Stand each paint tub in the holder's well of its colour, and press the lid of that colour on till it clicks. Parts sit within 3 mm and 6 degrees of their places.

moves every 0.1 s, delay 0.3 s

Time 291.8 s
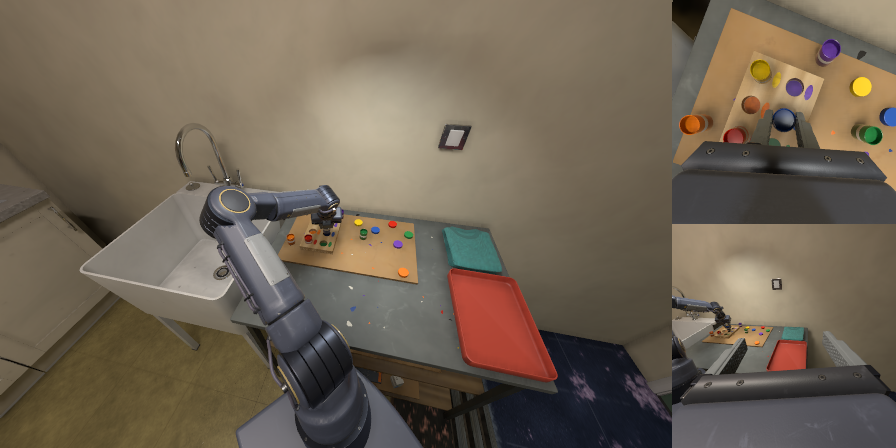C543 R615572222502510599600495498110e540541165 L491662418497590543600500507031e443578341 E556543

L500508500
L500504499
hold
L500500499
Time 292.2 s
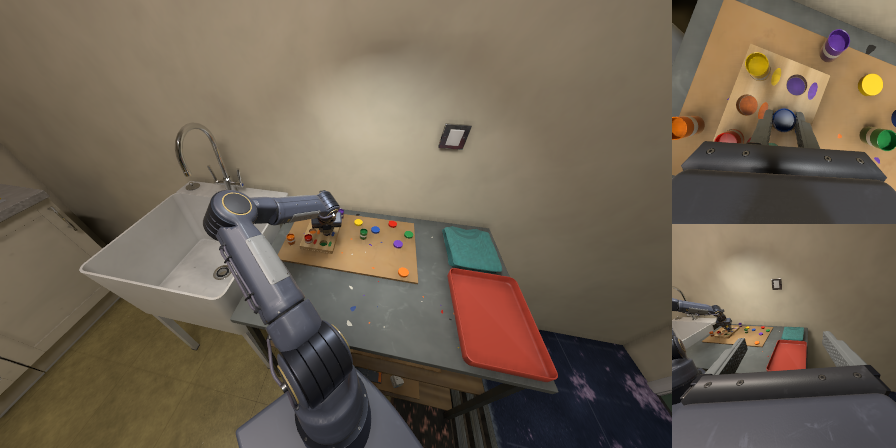C543 R615571222502510599600495498110e539541165 L491667418497590543600500507031e443582343 E556543

hold
L500500499499500500512
hold
hold
hold
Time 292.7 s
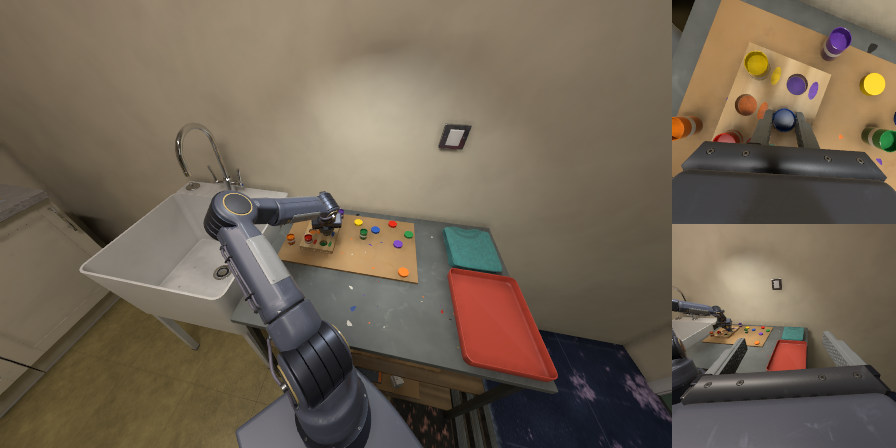C543 R615571223502510599600495498110e539541165 L491667419497590543600500507031e443582343 E556543

hold
hold
L500497499
L500485500
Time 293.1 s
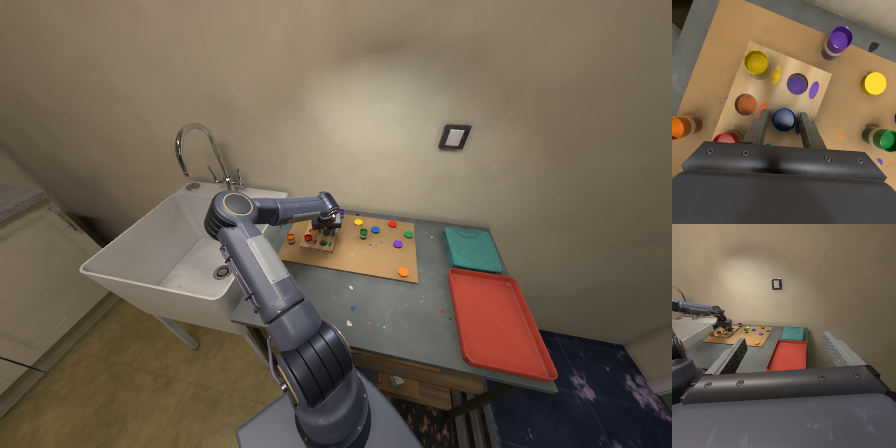C543 R615571223502510599600495498110e539541165 L491667418497591542600500507043e443582343 E556543

L502473503501501500500
L508470516501503500500
L514475530501505500500
L520488541502506500500
L522501545503507500500
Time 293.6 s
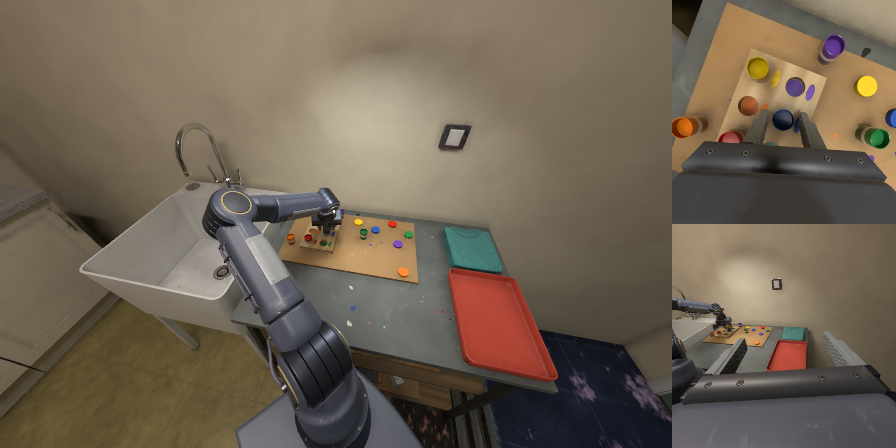C543 R615571223502510599600495498110e539541165 L492660420497590543600500506043e444579342 E556543

L522506545502508500500
L519506541502507500500
L514504530502504500500
L509502518502502500500
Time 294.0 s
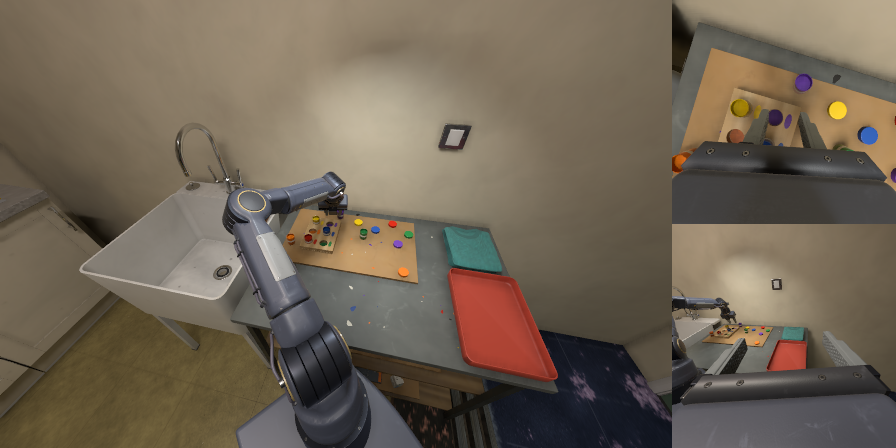C543 R615571222502510599600495498110e539541165 L500657438502589545600500496043e453589353 E556543

L504501508
hold
hold
hold
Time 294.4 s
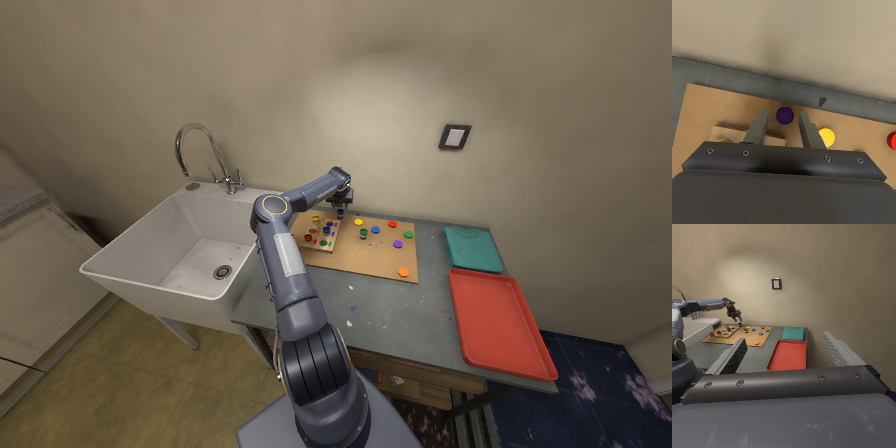C543 R615571222502510599600495498110e539541165 L506659449505589546600500490043e460595358 E556543

hold
L500498499
hold
L500498499
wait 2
L500509499e498508502
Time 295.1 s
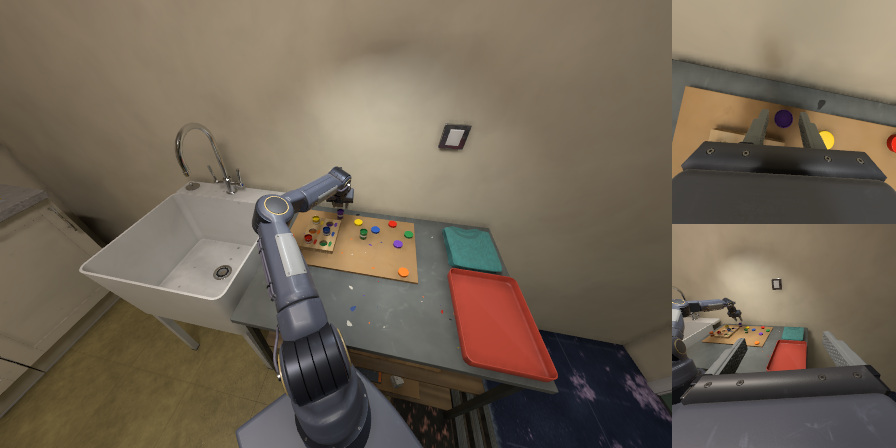C543 R615571222502510599600495498110e539541165 L506658450505588546600500490043e460595358 E556543

L500520499
L500522499
L500516499
L500509499
L500504499500500500485
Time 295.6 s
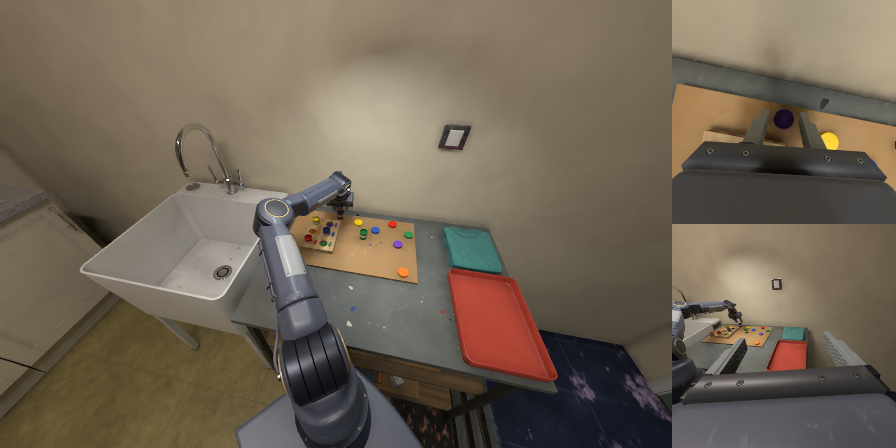C543 R615572222502510599600495498110e539541165 L506666450505589546600500490043e459600359 E556543

L500502499
hold
hold
hold
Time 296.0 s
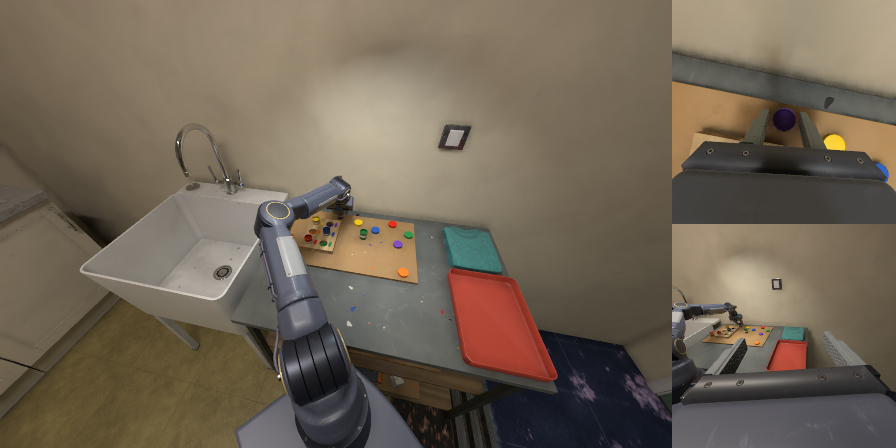C543 R615572222502510599600495498110e539541165 L506669450504589546600500490043e459601360 E556543

hold
hold
L500499499500500500497
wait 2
L498487495
L495475489
L489471476501499500500
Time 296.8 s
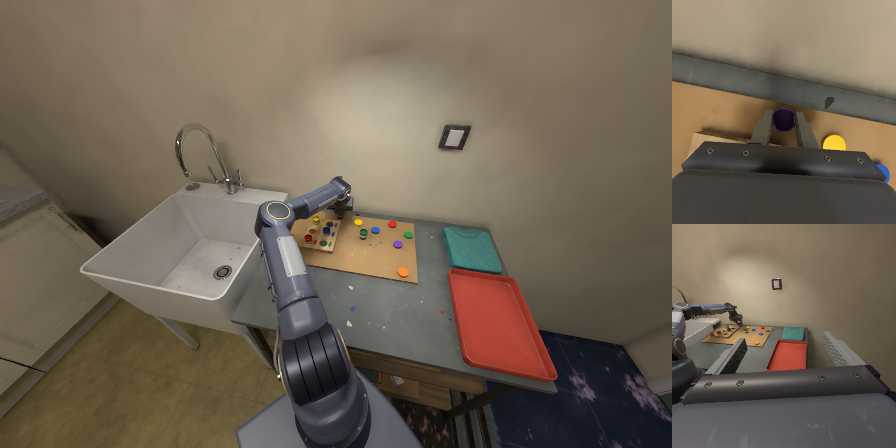C543 R615572222502510599600495498110e539541165 L506669450504589546600500490031e460601360 E556543

L483475464500498500500
L480481458500498500500
L479487457500497500500e474472470
L483493464e480480475
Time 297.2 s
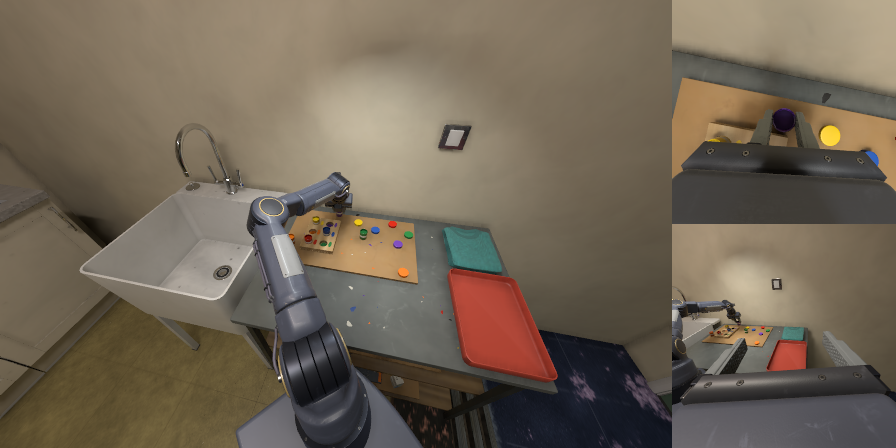C543 R615572222502510599600495498110e539541165 L503660443504588547600500491031e452590353 E556543

L488496473e487484481
L493497484
L496498492
hold
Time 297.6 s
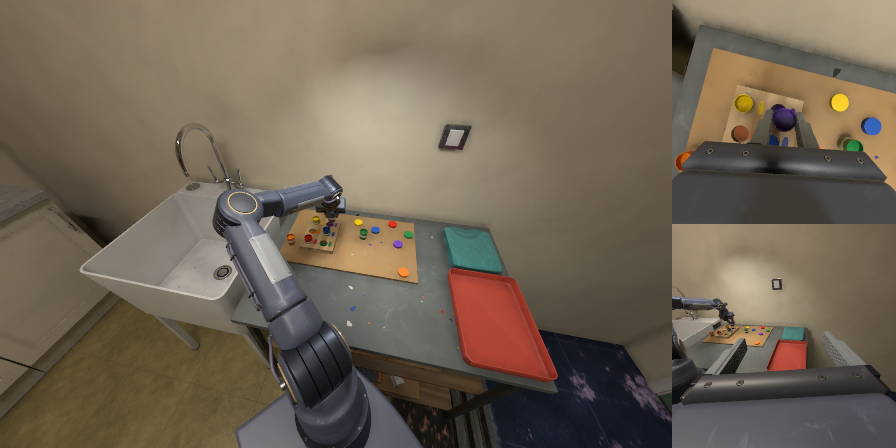C543 R615572223502510599600495498110e540541165 L495655427502588547600500494031e444580342 E556543

hold
L500499499500499500500
hold
hold
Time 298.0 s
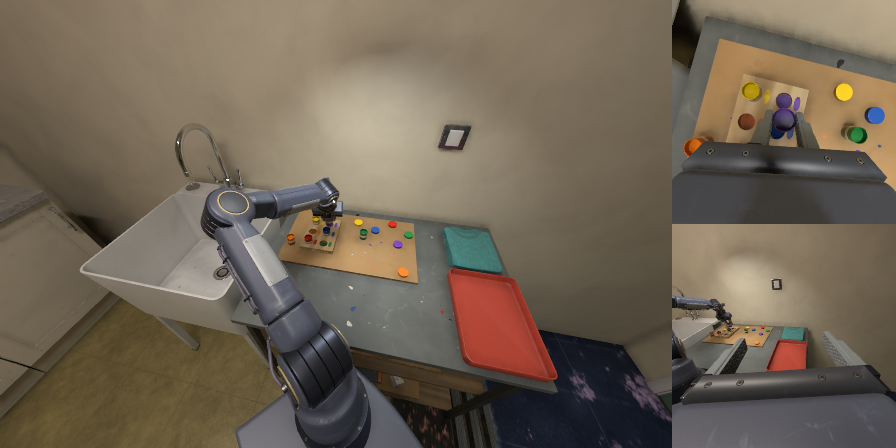C543 R615572222502510599600495498110e540541165 L494655424502588547600500494031e443579341 E556543

L500501508
L500504516
L501508519
L501511517
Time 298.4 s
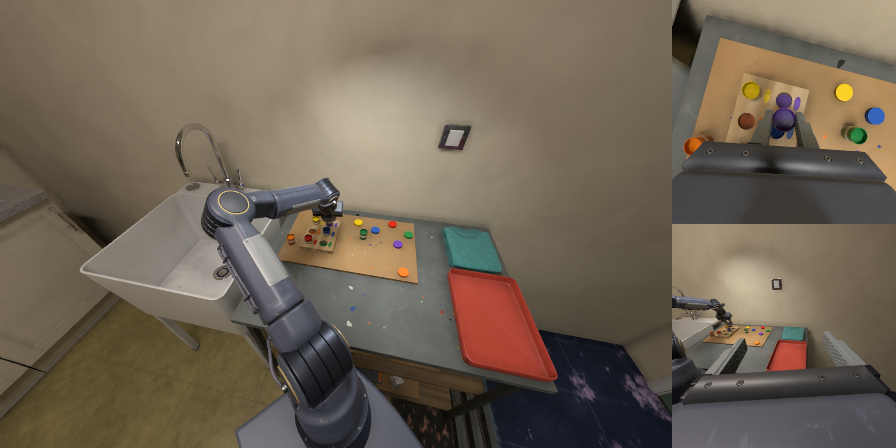C543 R615572223502510599600495498110e540541165 L494655425502588547600500495031e443579342 E556543

L501513511
L500514505
L500514501
L500514499
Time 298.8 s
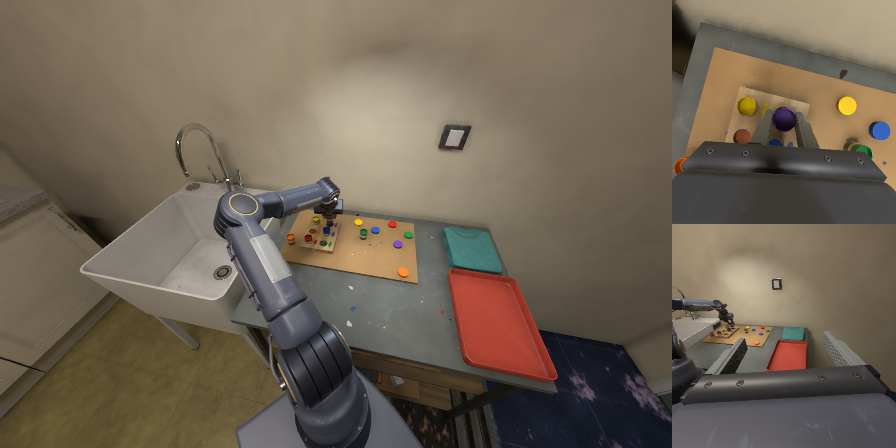C543 R615572222502510599600495498110e539541165 L494660432502589546600500495031e445586347 E556543

L500511499
L500508499
hold
L500501499
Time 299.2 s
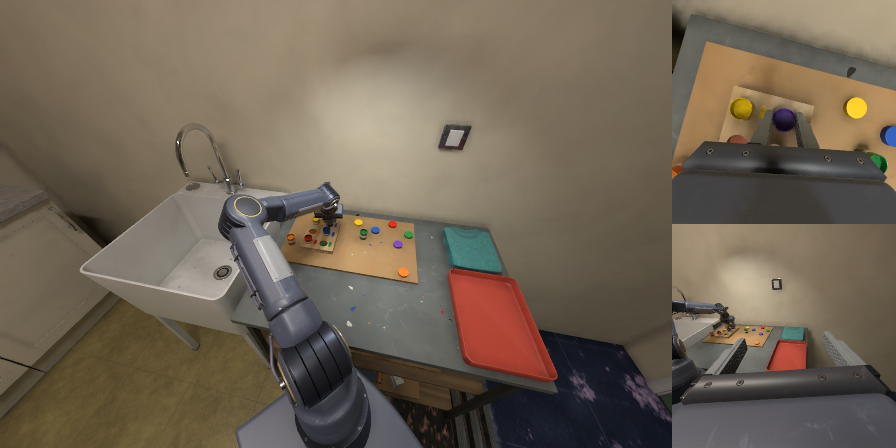C543 R615572222502510599600495498110e540541165 L494666433502588547600500495031e446589348 E556543

hold
hold
L500499499500500500512
hold
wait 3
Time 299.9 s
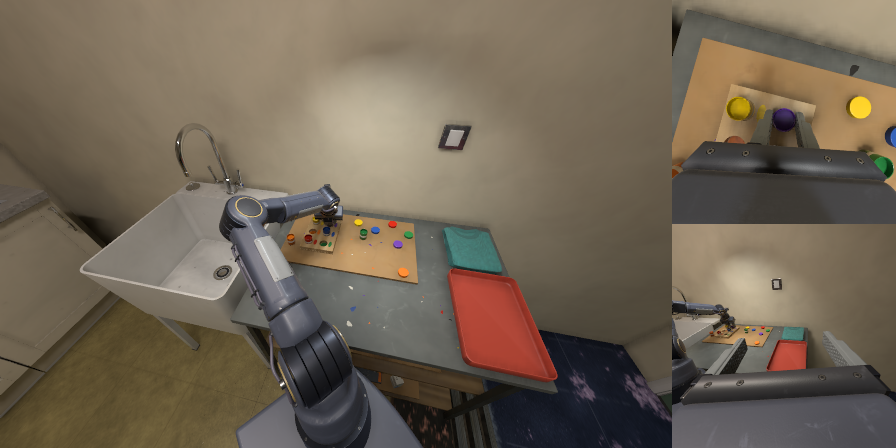C543 R615572222502510599600495498110e540541165 L494667433502588547600500495031e446589349 E556543

hold
L500492499
L500480499
L504469497500501500500e500488494
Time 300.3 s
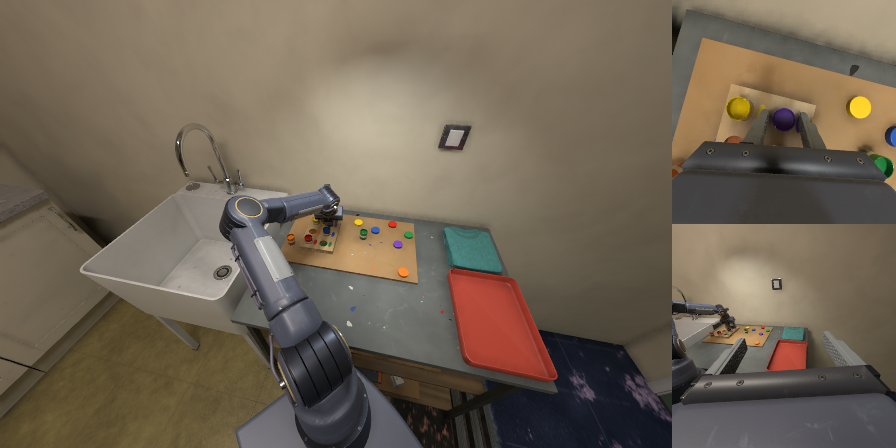C543 R615572222502510599600495498110e540541165 L494667433502588547600500495043e446589349 E556543

L512462494499503500500
L523471489499505500503
L537488484499507500500
L545503480498509500500
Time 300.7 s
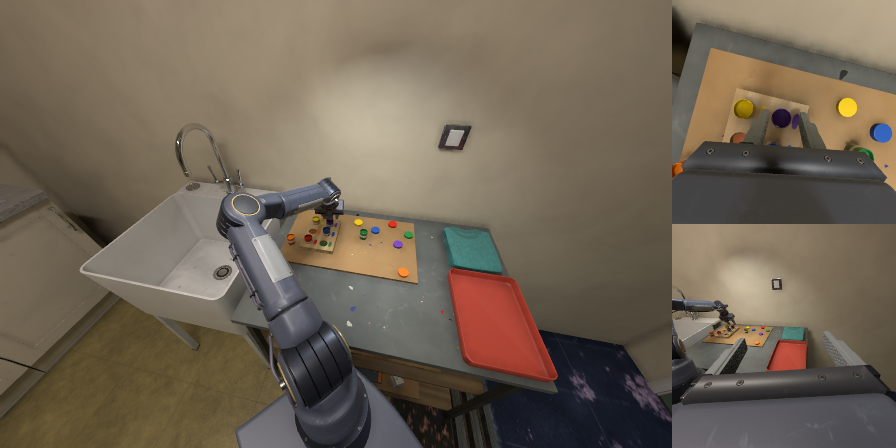C543 R615572222502510599600495498110e540541165 L497656431503589546600500493043e446584346 E556543

L547509479497510501500
L545510479497510500500
L541510481498508500500e514509512
L532508485499506500500
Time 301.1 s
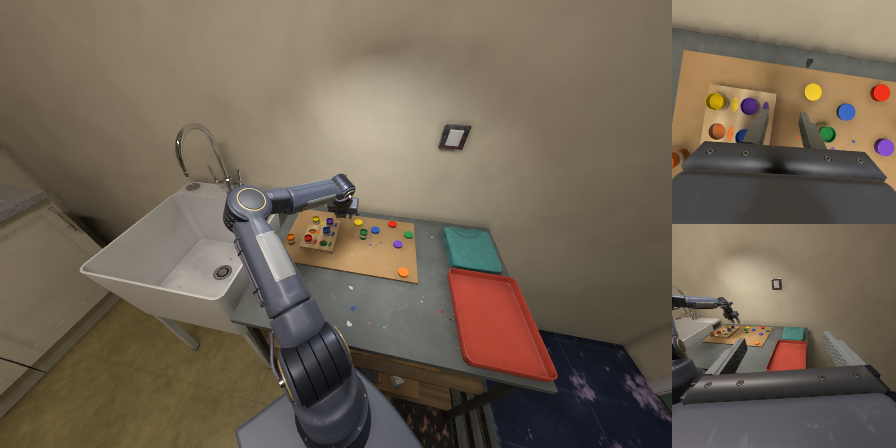C543 R615572223502510599600495498110e539541165 L515655424508590543598500481046e452582349 E556543

L523505489
L511502494500501500500
L504500497500501500500
hold
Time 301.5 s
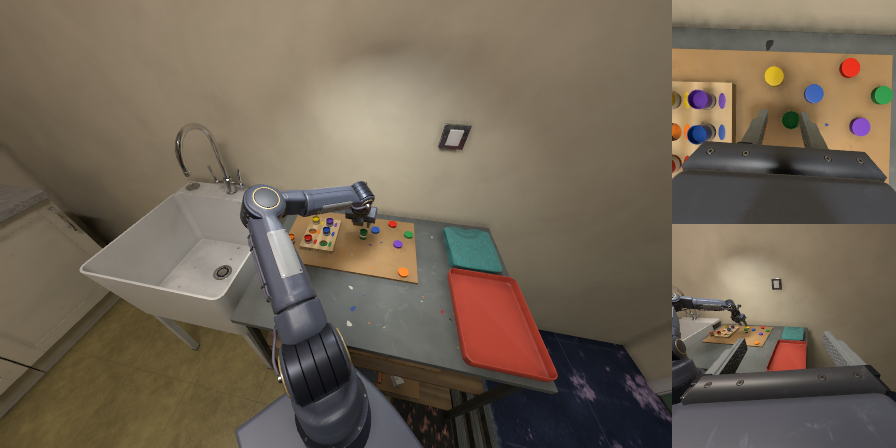C543 R615572222502510599600495498110e539541165 L529658417512591540596500472046e458585353 E556543

hold
L500509499
L500520499
L500521499
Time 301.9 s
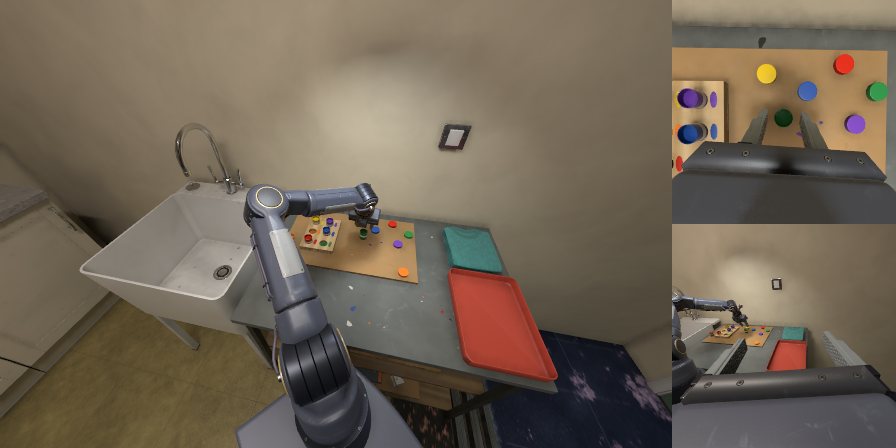C543 R615572222502510599600495498110e539541165 L530659417512591540596500471046e458585354 E556543

L500517499
L499510499
L499504499500500500482
L499501499
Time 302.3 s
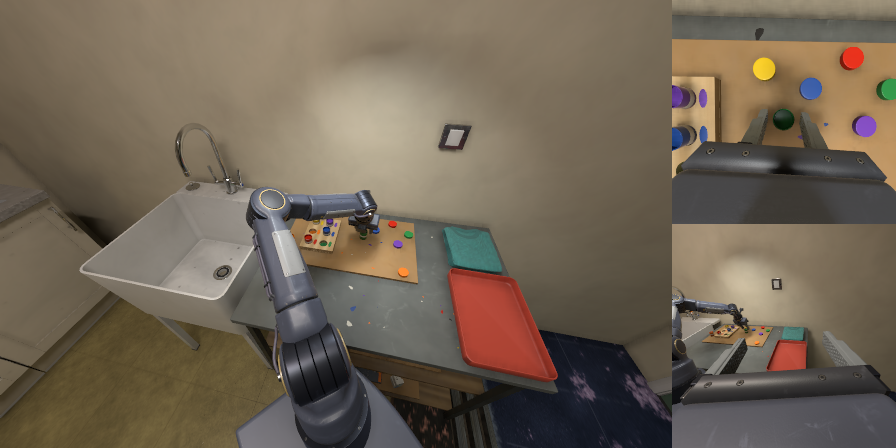C543 R615572222502510599600495498110e539541165 L530667416512591540596500471046e459589356 E556543

L500501499
hold
hold
hold
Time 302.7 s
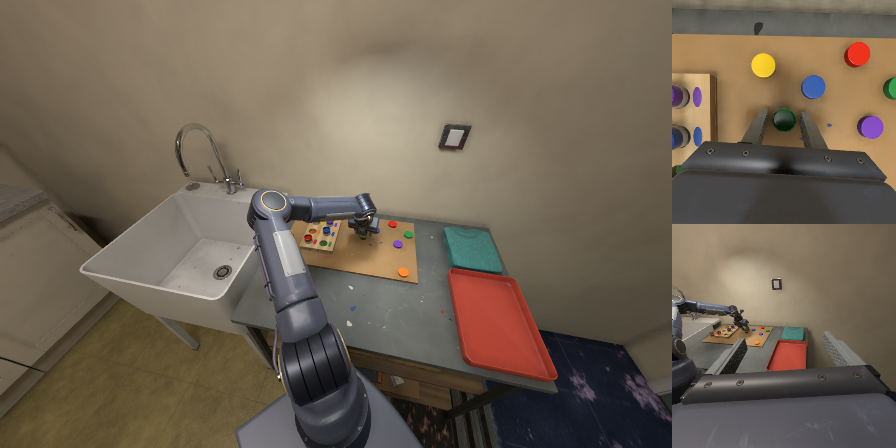C543 R615572222502510599600495498110e539541165 L530669416512591540596500471046e459590356 E556543

hold
hold
hold
L497488498
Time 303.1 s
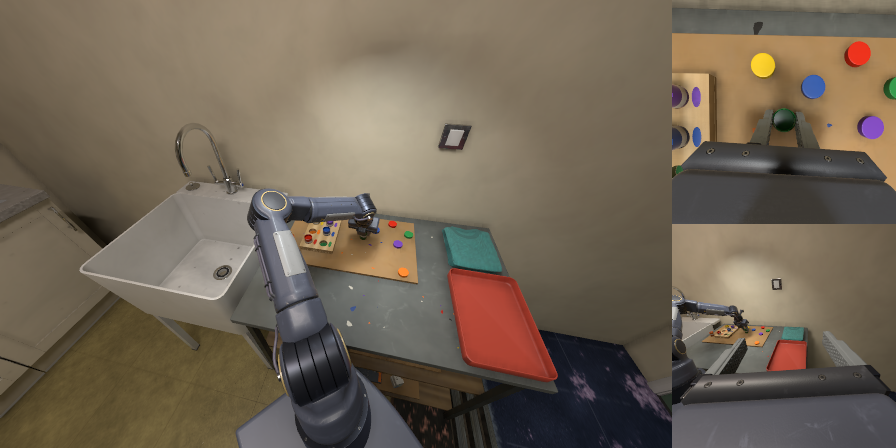C543 R615572222502510599600495498110e539541165 L530669416512591540596500471031e459590356 E556543

L492477495e491488491
L479474489500498500500
L467477483500495500500
L460484479500494500500
L457490477500493500500e475477469
